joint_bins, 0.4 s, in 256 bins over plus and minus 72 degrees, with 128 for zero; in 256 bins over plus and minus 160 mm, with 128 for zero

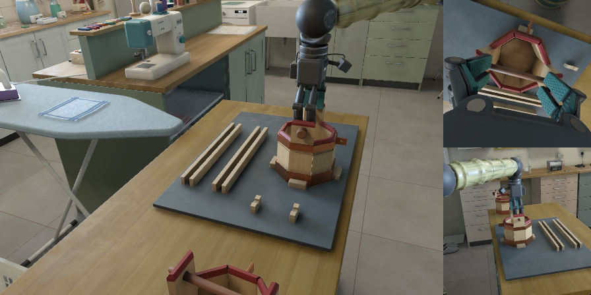R joints 120 56 65 109 -75 -85 57, 695 -300 173, 0 0 -100, 15 99 0, 102. Torso joints 596. Camera 670 530 532, 26 -84 -48, -96 -27 -5

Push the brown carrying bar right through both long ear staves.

128 129 128 128 128 128 128 246 128
